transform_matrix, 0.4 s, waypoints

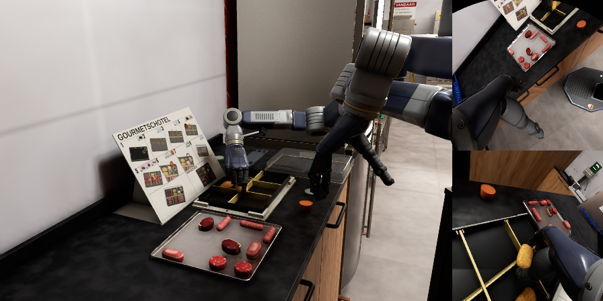R 456 -343 42, 0 1 -100, -3 100 1, 38, tips 15 9 125, 15 80 126, 6 44 75, -10 41 66, -21 39 60. L 303 185 272, -30 22 -93, -76 53 37, 96, tips 15 12 123, 21 -106 124, 4 -106 125, -13 -107 122, -28 -104 102. Base. Camera 567 792 549, -5 -95 -31, -100 6 -3
right matrix: -0.999 -0.033 0.003 0.456 -0.033 0.999 0.013 -0.343 -0.003 0.013 -1.000 0.042; gripper: 0.038; thumb: 0.015 0.009 0.125; index: 0.015 0.080 0.126; middle: 0.006 0.044 0.075; ring: -0.010 0.041 0.066; little: -0.021 0.039 0.060
left matrix: -0.575 -0.760 -0.303 0.303 -0.818 0.531 0.220 0.185 -0.007 0.374 -0.927 0.272; gripper: 0.096; thumb: 0.015 0.012 0.123; index: 0.021 -0.106 0.124; middle: 0.004 -0.106 0.125; ring: -0.013 -0.107 0.122; little: -0.028 -0.104 0.102
base: 0.000 0.000 0.000

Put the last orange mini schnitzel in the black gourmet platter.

right matrix: -1.000 0.007 0.002 0.456 0.007 1.000 0.014 -0.344 -0.002 0.014 -1.000 0.050; gripper: 0.021; thumb: 0.016 0.018 0.124; index: 0.016 0.071 0.125; middle: 0.006 0.044 0.071; ring: -0.010 0.041 0.063; little: -0.020 0.039 0.057
left matrix: -0.569 -0.763 -0.306 0.304 -0.822 0.528 0.212 0.185 -0.001 0.372 -0.928 0.272
